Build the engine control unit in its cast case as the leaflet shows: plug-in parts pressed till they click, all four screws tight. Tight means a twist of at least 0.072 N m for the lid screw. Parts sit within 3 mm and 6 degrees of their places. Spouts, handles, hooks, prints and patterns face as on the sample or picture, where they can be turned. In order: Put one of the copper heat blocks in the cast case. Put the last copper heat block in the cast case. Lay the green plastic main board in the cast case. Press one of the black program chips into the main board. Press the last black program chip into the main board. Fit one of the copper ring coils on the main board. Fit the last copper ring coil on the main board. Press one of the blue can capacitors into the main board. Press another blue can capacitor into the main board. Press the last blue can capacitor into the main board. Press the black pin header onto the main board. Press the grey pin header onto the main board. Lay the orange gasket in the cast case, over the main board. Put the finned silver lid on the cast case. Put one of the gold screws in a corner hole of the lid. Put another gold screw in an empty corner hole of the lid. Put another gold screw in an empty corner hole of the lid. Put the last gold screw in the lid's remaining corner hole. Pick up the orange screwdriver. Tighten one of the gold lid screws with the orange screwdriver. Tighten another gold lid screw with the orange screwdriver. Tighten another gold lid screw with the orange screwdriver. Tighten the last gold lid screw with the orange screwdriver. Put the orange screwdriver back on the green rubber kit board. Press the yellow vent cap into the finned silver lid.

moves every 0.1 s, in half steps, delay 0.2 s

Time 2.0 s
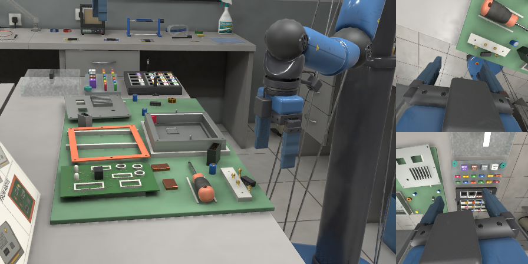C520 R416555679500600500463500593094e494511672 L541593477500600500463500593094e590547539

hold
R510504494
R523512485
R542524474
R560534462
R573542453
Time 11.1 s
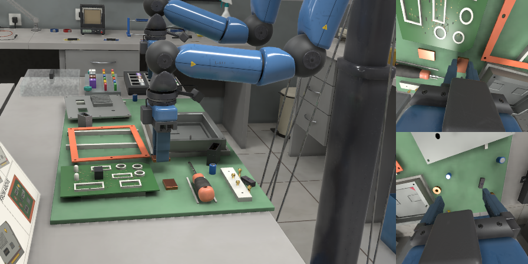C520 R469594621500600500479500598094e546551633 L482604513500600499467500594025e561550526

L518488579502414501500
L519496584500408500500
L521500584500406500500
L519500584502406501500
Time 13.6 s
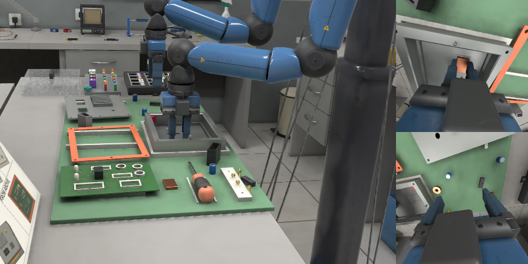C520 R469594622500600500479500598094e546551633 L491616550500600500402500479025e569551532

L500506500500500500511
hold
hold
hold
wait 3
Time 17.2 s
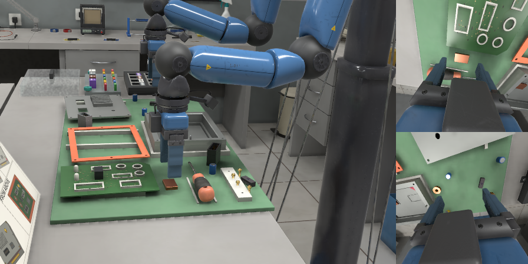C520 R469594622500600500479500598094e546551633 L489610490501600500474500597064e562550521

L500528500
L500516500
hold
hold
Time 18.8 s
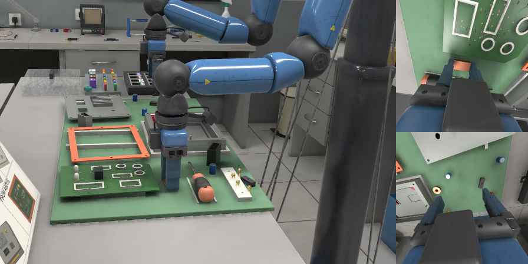C520 R469594622500600500479500598094e546551633 L489617490501600500474500597039e562550521

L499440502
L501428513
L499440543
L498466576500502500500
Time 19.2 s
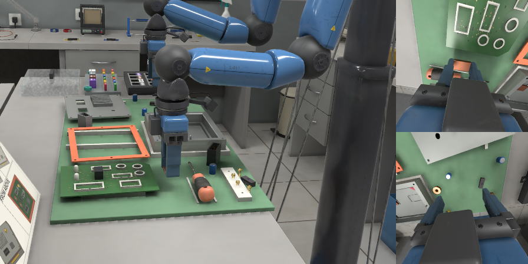C520 R469594621500600500479500598094e546551633 L489605491500600500474500596039e563550521

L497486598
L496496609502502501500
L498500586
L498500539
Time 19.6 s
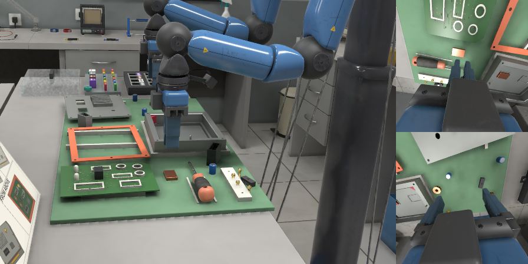C520 R469594622500600500479500598094e546551633 L488600511500600500475500597000e566551526

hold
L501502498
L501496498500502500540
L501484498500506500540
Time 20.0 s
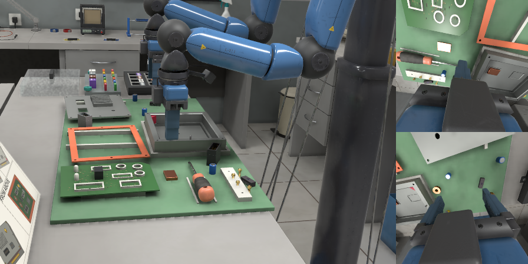C520 R469594621500600500479500598094e546551633 L488600516500600500475500597000e566551527

L499480496500518500540
L501492488500542500540
L501504480500564500540
L501514473500578500540
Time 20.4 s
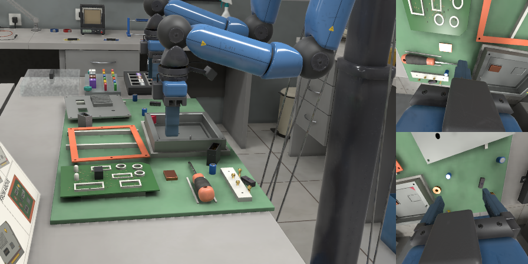C520 R469594622500600500479500598094e546551633 L488598515500600500492500600013e566551527

L501516471500584500528
L501516471500586500500
L503516474500586500500
L503516474500588500500
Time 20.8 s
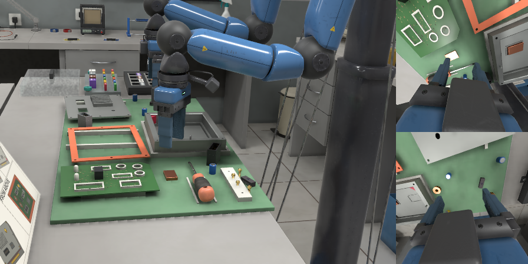C520 R469594621500600500479500598094e546551633 L488601509500600500551500586056e566551526

L500518475499584502500
L502524478500572500500
L503528482500556500500
L501530490500532500500
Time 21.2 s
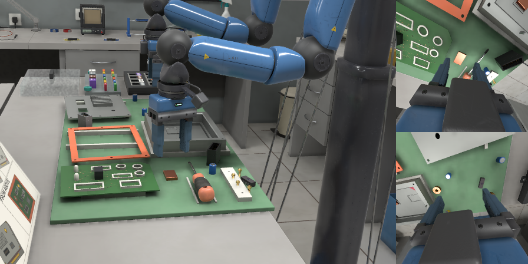C520 R469594622500600500479500598094e546551633 L489606503500600500591500541056e565551525

L501528498500512500500
L500514500
hold
hold
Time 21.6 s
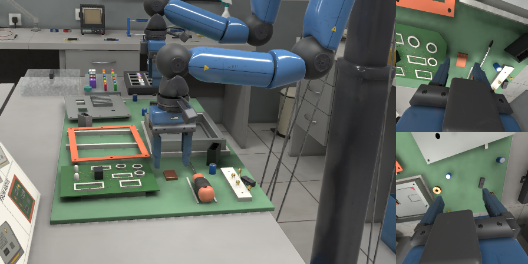C520 R469594621500600500479500598094e546551633 L489611502500600500596499526056e565551524

hold
hold
L500500500
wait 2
L500510500499500502488
L499520498499502502500
L501524498
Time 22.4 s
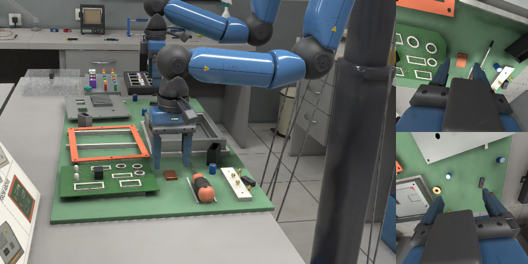C520 R469594622500600500479500598094e546551633 L489611502500600500596500527056e565551524

L498522499
L500514500
hold
hold
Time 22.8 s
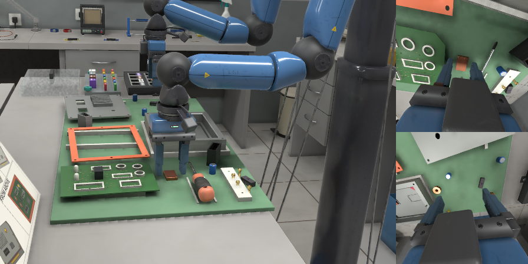C520 R469594621500600500479500598094e546551633 L488616502500600500597500526044e565551524

L502498501500500500460
L500500500500500500460
L500500500500500500460
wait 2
L500500500500500500470
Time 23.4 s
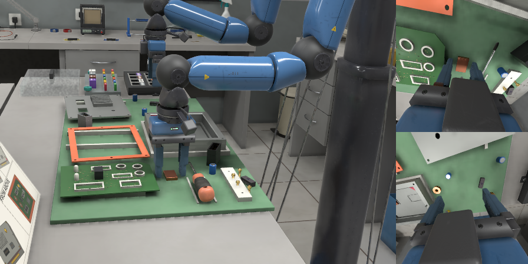C520 R469594622500600500479500598094e546551633 L488616502500600500597500526030e565551524

hold
hold
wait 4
L500480500
L499460502
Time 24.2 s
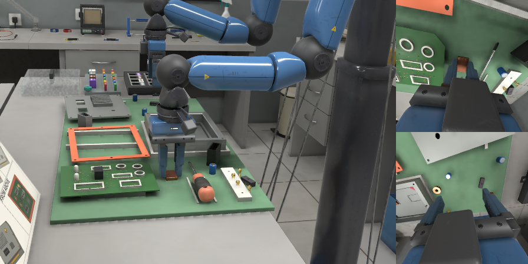C520 R469594622500600500479500598094e546551633 L488616502500600500597500526025e565551524

L501442513
L501434529
L498454564500502500500
L495482598
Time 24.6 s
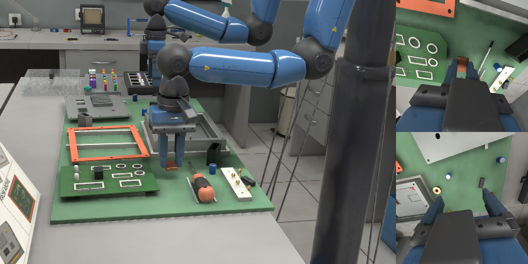C520 R469594621500600500479500598094e546551633 L488607504499600500597501526025e566551525

L496496617501502498500
L497500621501502498500
L497502619500504500500
L495500619
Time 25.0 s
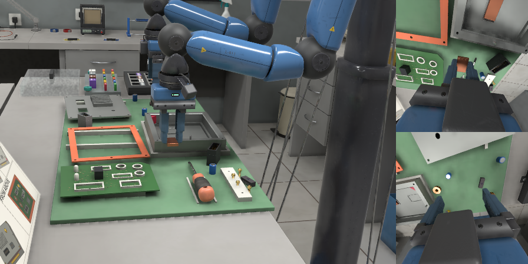C520 R469594622500600500479500598094e546551633 L487602525500600499597500524025e567551529

L495500619502502501500
L495500621
L495500621502502501500
L496504615
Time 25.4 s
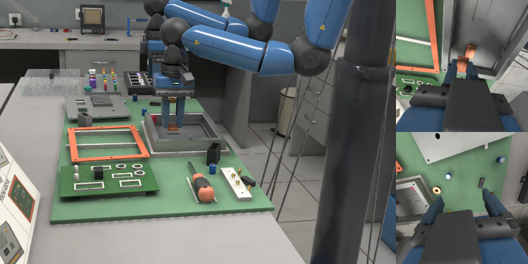C520 R469594621500600500479500598094e546551633 L487603555500600499597500522025e564550534

L498520586502502499500
L498534555
L497542526
L498540506
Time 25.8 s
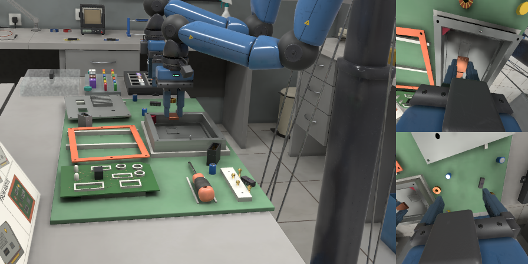C520 R469594622500600500479500598094e546551633 L486606573500600500598500521025e558549540

L500524500
hold
hold
hold
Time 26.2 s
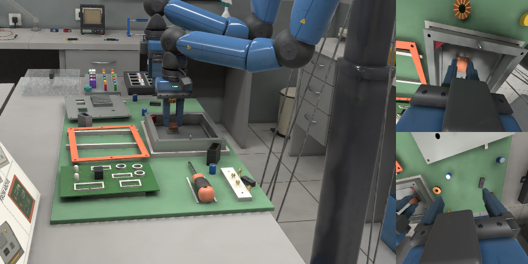C520 R469594621500600500479500598094e546551633 L486613575500600500598500521025e558548541

hold
hold
hold
L500506500
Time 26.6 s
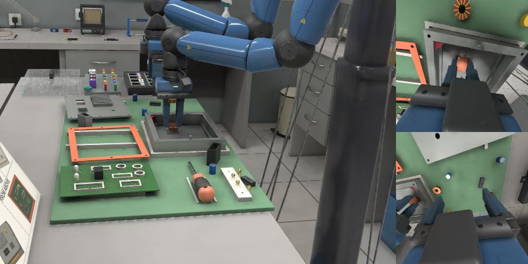C520 R469594622500600500479500598094e546551633 L486612575500600500598500521025e558548541

L499512502
L499514502
L499512502
L500510500
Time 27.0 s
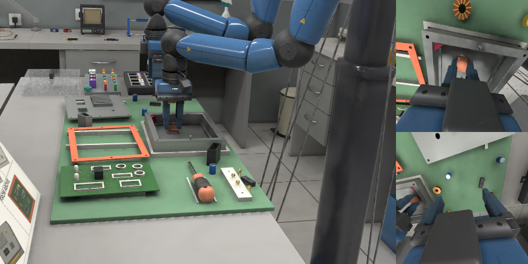C520 R469594621500600500479500598094e546551633 L486614575500600500598500521025e557548541

hold
hold
hold
L501502498
L501496496
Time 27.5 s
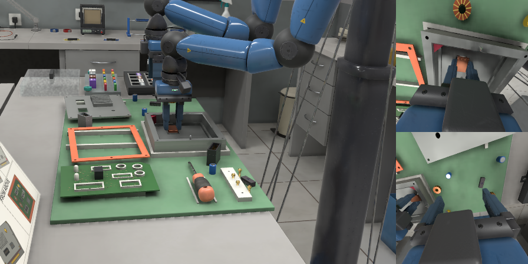C520 R469594621500600500479500598094e546551633 L486615575500600501598500521025e557548541

L501502496
L501508498
hold
hold
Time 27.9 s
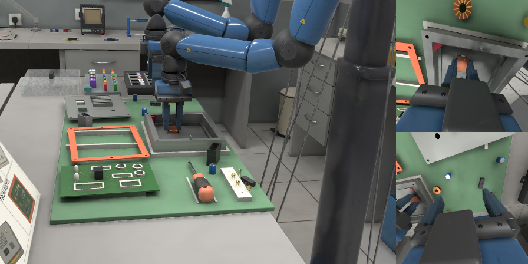C520 R469594622500600500479500598094e546551633 L485615574500600500598500521025e557548541

hold
hold
L502506501500500500511
hold
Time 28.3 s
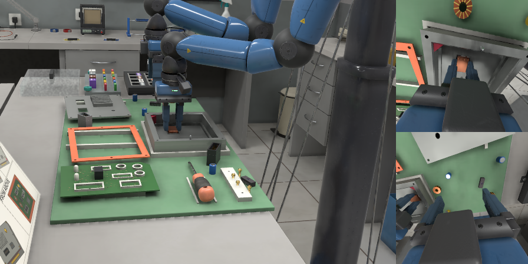C520 R469594622500600500479500598094e546551633 L485615574500600500598500521025e557548541

hold
hold
hold
hold
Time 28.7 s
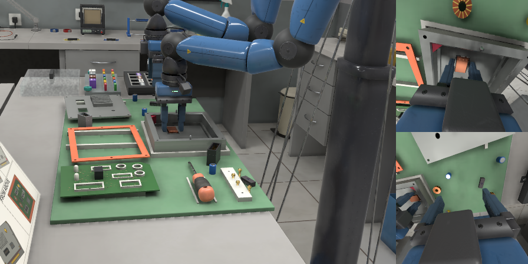C520 R469594622500600500479500598094e546551633 L486616575500600500598500521036e557548541

L500482500
L501462498500500500514
L495448486
L489444470
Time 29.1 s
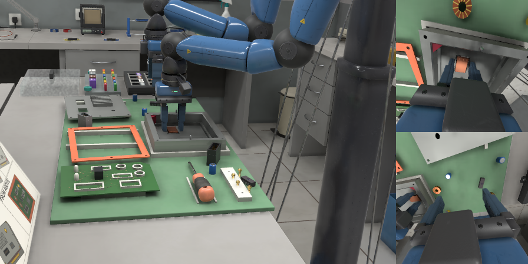C520 R469594622500600500479500598094e546551633 L486613575500600500598500521036e558548541

L475462439
L464486412
L457496397500498500500
L456498393
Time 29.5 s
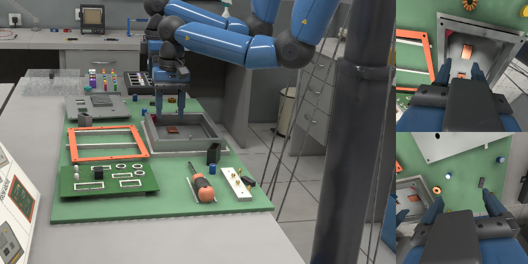C520 R469594622500600500479500598094e546551633 L482604565500600500598500521050e556548538

L456500393
L456500395498498501500
L457498396
L458498394
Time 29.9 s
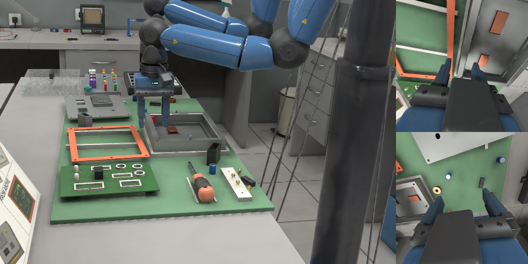C520 R469594621500600500479500598094e546551633 L472604541500600500598500522050e550547532

L456498393500498500500
L456498395
L456500395499498502500
L457500396498498501500
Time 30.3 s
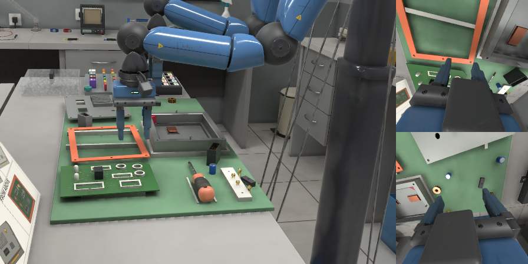C520 R469594622500600500479500598094e546551633 L462603518500600500597500523050e540542524

L460498402
L465498414
L476506442499498502500
L487512470
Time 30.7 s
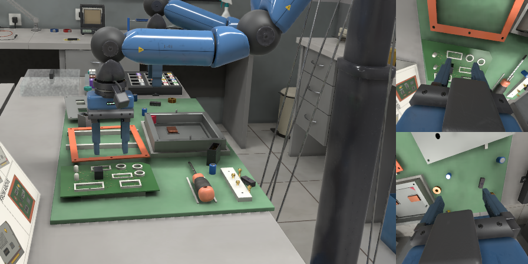C520 R469594621500600500479500598094e546551633 L452604493500600500597500524050e529534515

L495508488
hold
hold
hold
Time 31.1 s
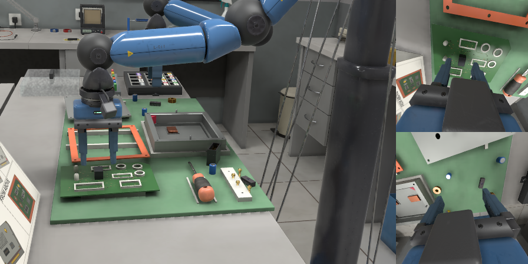C520 R469594621500600500479500598094e546551633 L451605489499600500597501525050e526531512

hold
hold
hold
L502514501501500498486
L501528502
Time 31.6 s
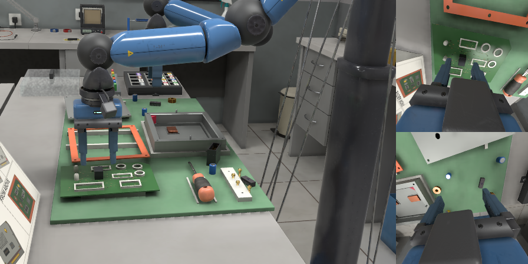C520 R469594621500600500479500598094e546551633 L451605489499600500597501525050e526531512

L499532502
L498528499
L500516500
hold
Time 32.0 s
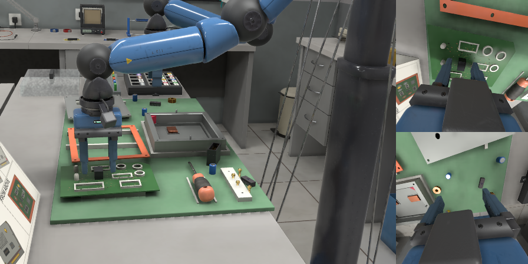C520 R469594622500600500479500598094e546551633 L451612489500600500597500525036e523528511

hold
L502500501500500500464
hold
hold
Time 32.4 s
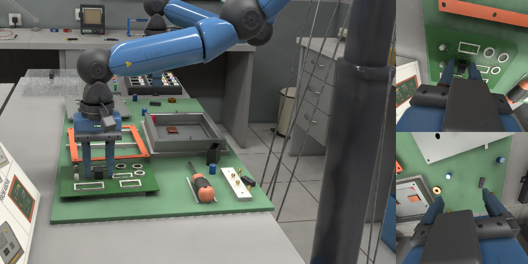C520 R469594622500600500479500598094e546551633 L451613489500600500597500525022e523528511

hold
hold
hold
L500482500
L500462500
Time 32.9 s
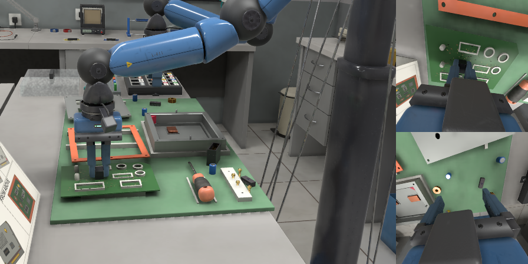C520 R469594622500600500479500598094e546551633 L451613489500600500597500525017e523529511

L501442502500498500500
L508430510500492500500
L520444532500480500500
L533470554501466498500
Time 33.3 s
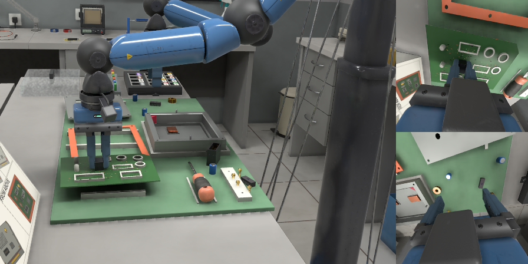C520 R469594621500600500479500598094e546551633 L451603490500600500596500527017e528532513

L544488570501456498500
L546496576500452500500
L549500579500452500500
L549500579501450498500
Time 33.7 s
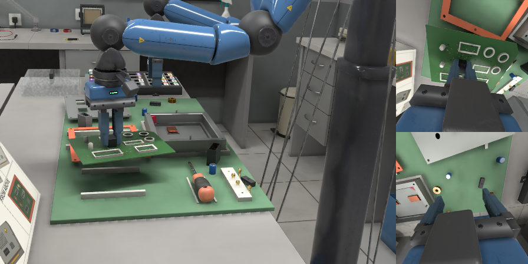C520 R469594621500600500479500598094e546551633 L459597502500600500585500552017e538541520

L549500579501450498500
L549500579500450500500
L549500579500450500500
L547498579502450501500
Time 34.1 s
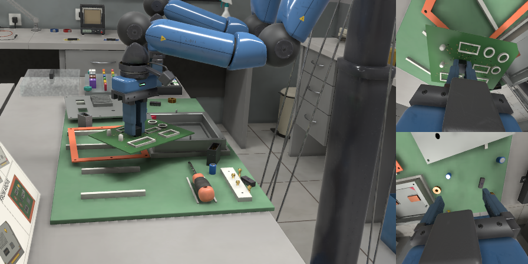C520 R469594621500600500479500598094e546551633 L469597520500600499560500580017e550547527

L547498579502450499500
L549500579501450498500
L547500579500450500500
L548500577500450500500
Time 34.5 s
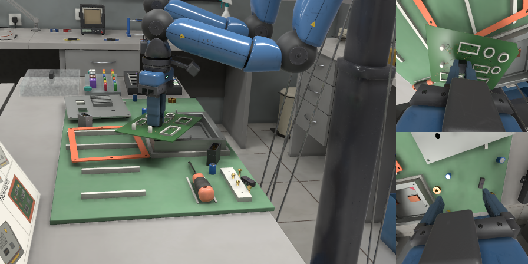C520 R469594622500600500479500598094e546551633 L480597537500600500525500597017e560550532

L546500574502452499500
L542504567502456501500
L528514543500472500500
L511520520501488498500
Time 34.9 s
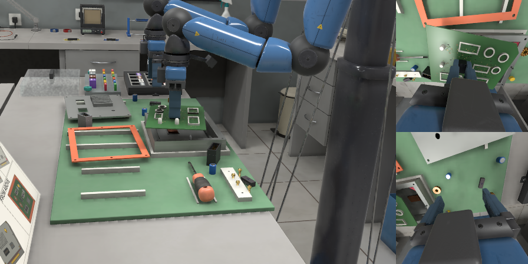C520 R469594622500600500479500598094e546551633 L491598556500600500485500599017e567551534

L502516507502496499500
L499504502502498501500
hold
hold
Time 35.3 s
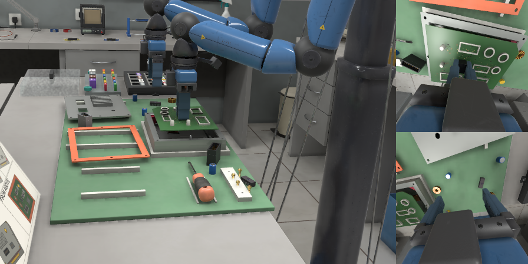C520 R469594621500600500479500598094e546551633 L493601558501600500479500598017e568551534

hold
hold
hold
L500510500
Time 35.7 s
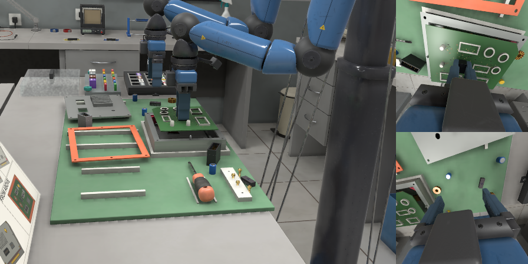C520 R469594622500600500479500598094e546551633 L493601558500600500479500598017e568551534

L502520499500502500500
L502524499
L500526500
L500530500
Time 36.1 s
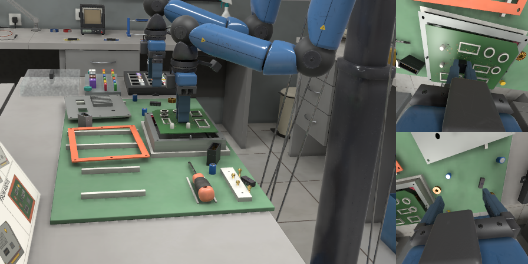C520 R469594622500600500479500598094e546551633 L493604558501600500479500598017e569551534

L500534500
L500528500
L500518500
L500510500
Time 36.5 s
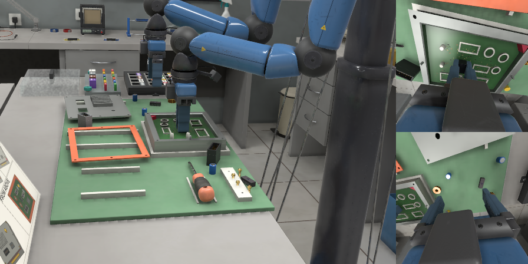C520 R469594622500600500479500598094e546551633 L493611558501600500479500598017e569551534

L502506501
hold
hold
L502506501500500500511
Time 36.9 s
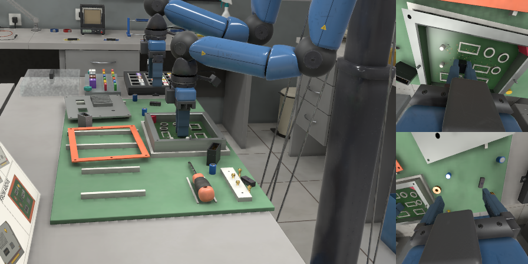C520 R469594622500600500479500598094e546551633 L493612558500600500479500598017e569551534

hold
hold
hold
hold
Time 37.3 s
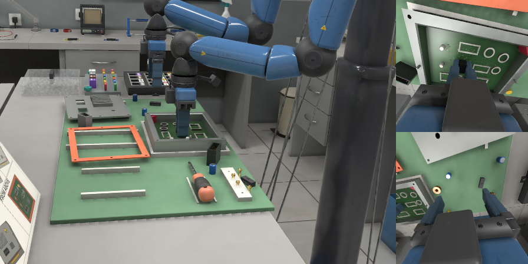C520 R469594621500600500479500598094e546551633 L493613558500600500479500598023e569551534

hold
hold
hold
R499508510500506500460 L500482500
R500520525500512500460 L501462498500500500520
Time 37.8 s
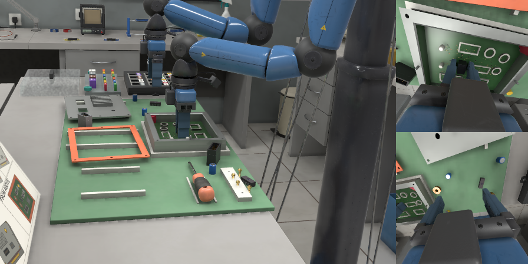C520 R469594622500600500479500598094e546551633 L493613558500600500479500598028e569551534

R499536541500518500460 L507448488500498500500
R498546553500524500460 L519444474500496500500
R497550559500528500469 L537462446500490500500
R498550555500526500500 L557486418500486500500
